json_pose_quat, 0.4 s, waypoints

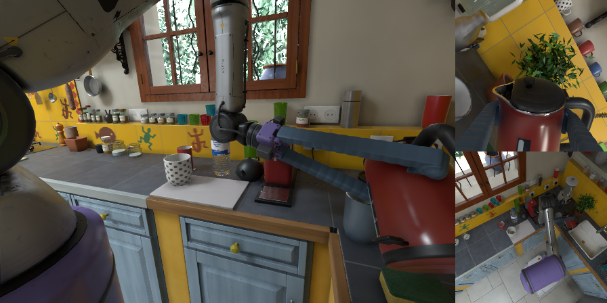R 381 -555 214, -23 -95 -21, -61 -3 79, 131. Camera -69 -372 404, 89 35 -29, 36 -93 -5
{"arm": {"position": [0.381, -0.555, 0.214], "rotation": [0.615, 0.707, -0.326, 0.124], "gripper": 0.131}}

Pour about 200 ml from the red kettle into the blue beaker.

{"arm": {"position": [0.383, -0.558, 0.210], "rotation": [0.631, 0.706, -0.305, 0.103], "gripper": 0.121}}
